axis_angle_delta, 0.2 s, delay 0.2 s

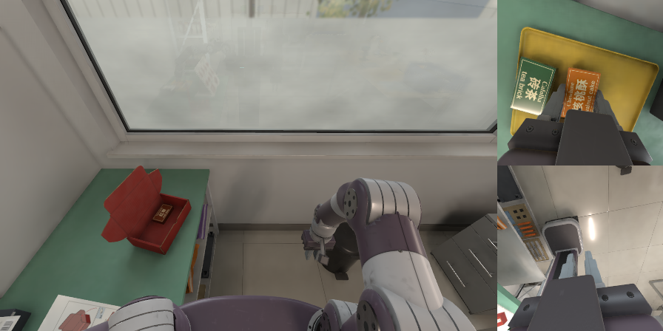R 314 -226 138, -12 2 -99, 1 -100 -2, 20. L -128 774 29, -2 25 -97, 100 10 0, 54. Base. Camera 22 4 871, 72 0 -69, 1 -100 0

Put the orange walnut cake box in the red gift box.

right position: 0.0 0.0 0.0
left position: 4.0 -2.5 7.3; rotation: -0.06 0.17 -0.98 8.5; gripper: 4.8
base: 0.0 0.0 0.0
